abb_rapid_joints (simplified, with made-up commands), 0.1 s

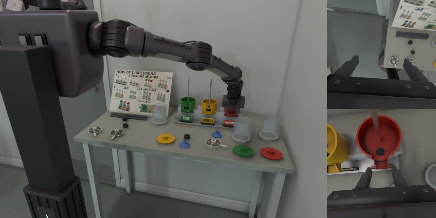R joints 64 60 -92 38 -36 19 78, 581 -628 969, 47 0 -88, 0 -100 0, 47. L joints 129 32 -130 82 -78 34 132, 560 247 1259, 0 0 -100, 0 -100 0, 110. Torso joints 913. Base. Camera -627 -586 1491, 88 26 -39, 28 -96 -2
T_ROB_R: MoveAbsJ [64.1,60.2,-92.4,37.8,-35.7,19.0,78.1], v10, fine, tool0;
T_ROB_R: g_MoveTo 47.3;
T_ROB_L: MoveAbsJ [128.8,31.6,-129.8,81.7,-78.0,34.3,132.2], v10, fine, tool0;
T_ROB_L: g_MoveTo 110.0;
Set_torso [912.8];
Set_base [0.0,0.0,0.0];

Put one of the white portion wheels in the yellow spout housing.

T_ROB_R: MoveAbsJ [61.6,70.0,-88.4,56.8,-35.1,10.6,82.0], v800, fine, tool0;
T_ROB_L: MoveAbsJ [128.9,31.7,-129.8,81.8,-78.0,34.3,132.2], v20, fine, tool0;
Set_base [0.1,-0.1,0.0];
